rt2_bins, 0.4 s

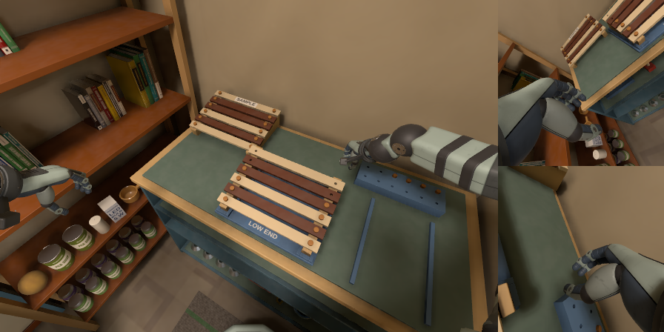R 627 -334 123, 6 -7 -100, 100 -5 6, 24, tips 13 21 104, 20 57 105, 6 58 105, -8 34 55. L 396 379 258, 1 -1 -100, -94 34 -1, 45, tips 13 -11 104, 18 -68 105, 3 -68 106, -11 -68 102. Base. Head 0 49. Camera 132 0 671, 66 0 -75, 0 -100 0

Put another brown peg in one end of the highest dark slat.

0 128 55 116 135 134 99 177 128 128 128 128 128 128 128 128 128 128 128 128 128 128 128 128 128 128 113 128 128 128 128 128 128 128 128 128 128 128 128 128 128 128 128 128
